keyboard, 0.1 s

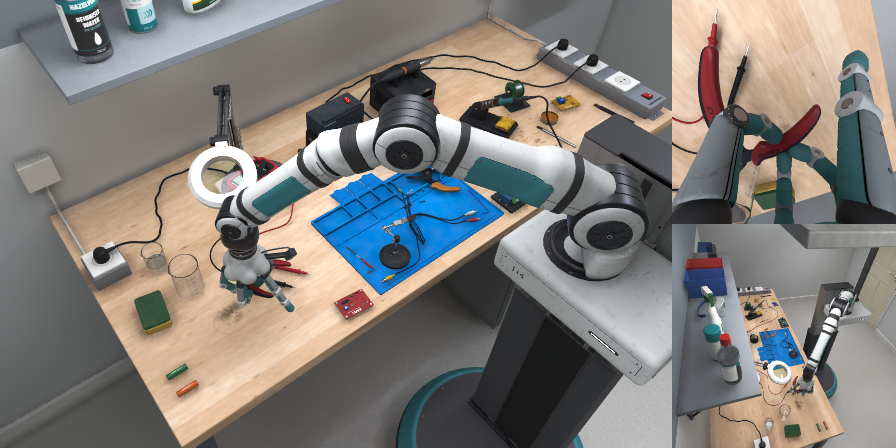R -201 1103 772, 1 100 0, -73 1 -69, 15, tips 0 -17 131, 98 -32 141, 8 12 131, -9 13 132, -89 -29 145. Camera 2098, 0 75 66, 100 1 0

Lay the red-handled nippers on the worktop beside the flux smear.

> a5 f18 s4 x15 thumb 0 1 -1 middle 1 0 0 ring -1 -1 -1
